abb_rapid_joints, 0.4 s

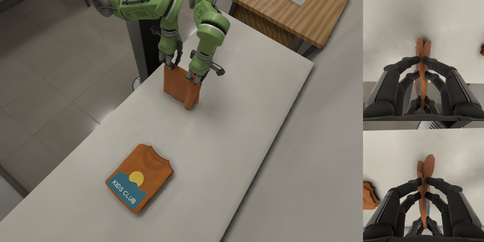R joints -39 -43 82 79 117 151 29, 331 2 1028, 4 4 -100, -59 81 0, 2, tips 18 -7 146, 18 12 146, -18 9 147, -18 -10 147. L joints -17 -25 82 57 116 156 -103, 438 79 1028, -4 -3 -100, 58 -81 0, 2, tips 19 4 147, 18 -14 146, -18 -11 147, -18 7 146. Torso joints 817. Base. Camera 810 -150 1622, -33 18 -93, 30 95 8
T_ROB_R: MoveAbsJ [-38.7,-43.4,81.8,78.9,117.0,151.3,29.4], vmax, fine, tool0;
T_ROB_R: g_MoveTo 2.3;
T_ROB_R: Set_thumb [17.9,-6.6,146.2];
T_ROB_R: Set_index [18.4,11.7,145.6];
T_ROB_R: Set_middle [-18.4,8.7,147.3];
T_ROB_R: Set_ring [-18.4,-10.2,146.9];
T_ROB_L: MoveAbsJ [-16.9,-24.8,81.9,56.7,115.7,155.7,-103.1], vmax, fine, tool0;
T_ROB_L: g_MoveTo 2.0;
T_ROB_L: Set_thumb [18.7,4.1,146.6];
T_ROB_L: Set_index [18.4,-13.9,146.3];
T_ROB_L: Set_middle [-18.4,-11.2,146.8];
T_ROB_L: Set_ring [-18.4,7.5,146.3];
Set_torso [817.0];
Set_base [0.0,0.0,0.0];

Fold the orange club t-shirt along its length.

T_ROB_R: MoveAbsJ [-34.0,-43.1,78.7,79.0,122.6,144.8,30.2], vmax, fine, tool0;
T_ROB_R: g_MoveTo 0.0;
T_ROB_R: Set_thumb [18.2,19.3,130.7];
T_ROB_R: Set_index [18.4,-24.6,123.1];
T_ROB_R: Set_middle [-18.4,-30.6,119.9];
T_ROB_R: Set_ring [-18.4,28.0,121.4];
T_ROB_L: MoveAbsJ [-19.0,-19.5,77.1,52.9,123.4,146.6,-93.5], vmax, fine, tool0;
T_ROB_L: g_MoveTo 0.0;
T_ROB_L: Set_thumb [18.5,-23.0,129.1];
T_ROB_L: Set_index [18.4,24.6,122.7];
T_ROB_L: Set_middle [-18.4,28.4,121.2];
T_ROB_L: Set_ring [-18.4,-30.5,120.6];
Set_torso [815.3];
Set_base [0.0,0.1,0.0];
